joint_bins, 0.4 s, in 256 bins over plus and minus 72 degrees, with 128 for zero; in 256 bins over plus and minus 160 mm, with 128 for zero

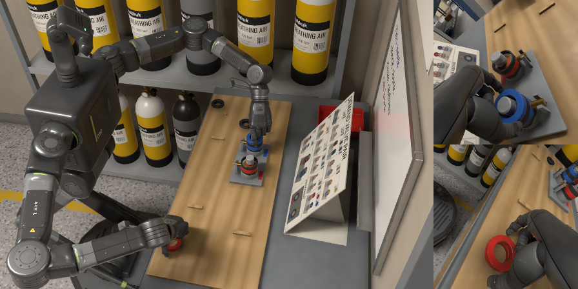R joints 68 74 -78 113 110 -58 -59, 362 -254 854, 0 0 -100, 5 100 0, 49, tips 15 3 125, 15 91 125, 6 43 74, -10 40 66, -21 39 60. L joints 96 43 -101 77 125 -58 -58, 547 178 916, 0 0 -100, -17 99 0, 31, tips 18 -16 124, 14 -79 125, 7 -45 63, -10 -43 56, -22 -42 51. Torso joints 268. Base. Camera 735 -979 2049, -19 68 -70, 97 23 -5

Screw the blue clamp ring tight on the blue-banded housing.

128 128 128 128 128 128 128 132 128 128 128 128 128 128 128 128 128 128 128 128 128 128 128 129 129 128 130 126 131 133 42 127 128 128 128 128 128 128 128 128 128 128 128 128 128 128 128 128 128 128
